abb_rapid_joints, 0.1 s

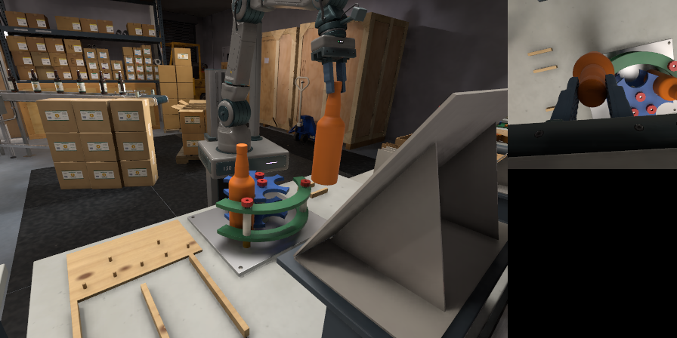R joints -23 8 -8 94 -1 64 8, 539 122 433, 25 3 -97, 12 -99 0, 30. Torso joints 562. Base. Camera 1098 -338 470, -86 36 -36, 38 93 2
MoveAbsJ [-22.6,7.5,-8.4,93.7,-0.8,64.3,8.0], vmax, fine, tool0;
g_MoveTo 29.6;
Set_torso [561.9];
Set_base [0.0,0.0,0.0];

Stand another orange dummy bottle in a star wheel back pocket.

MoveAbsJ [-19.1,4.0,-10.3,96.2,0.1,65.1,2.2], vmax, fine, tool0;
g_MoveTo 19.2;
